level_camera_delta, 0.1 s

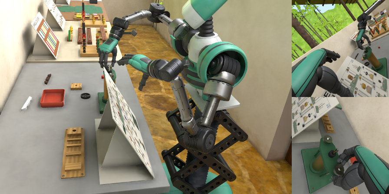R -150 525 1329, 1 100 0, -58 1 -82, 36, tips 15 21 124, 24 72 125, 7 72 125, -9 40 66, -21 39 59. L -19 418 982, -40 80 45, 53 60 -59, 96, tips 15 12 123, 21 -106 124, 4 -106 125, -13 -107 122, -28 -104 102. Base. Camera 1536, 3 46 89, 100 -7 0

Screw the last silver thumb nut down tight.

R499499500498473501499t500500500i500500500m500500500r500500500l500500500 L500500500 B500500500
